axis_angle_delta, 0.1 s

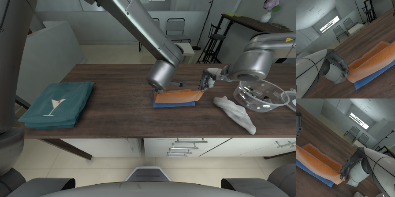R 533 -293 1014, 7 4 -100, 99 9 8, 0, tips 16 35 133, 24 50 134, 6 51 135, -11 52 131. L 521 -61 990, 8 -3 -100, -100 -3 -8, 0, tips 19 -51 130, 24 -64 136, 6 -63 135, -11 -55 132. Base. Head 0 49. Camera 133 -2 1379, 66 0 -75, 0 -100 0

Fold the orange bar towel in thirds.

right position: -0.5 0.0 -0.5; rotation: -0.20 0.97 0.10 0.1; thumb: 0.5 3.9 -1.9; index: -0.6 -1.9 -1.1; middle: -0.1 -1.3 -0.7; ring: 0.0 0.0 0.0
left position: -0.5 0.0 -0.6; rotation: 0.83 0.50 0.24 0.2; thumb: 0.3 -2.7 -1.5; index: -0.3 2.6 -1.2; middle: 0.0 1.3 -0.6; ring: 0.0 0.0 0.0
base: 0.0 0.0 0.0
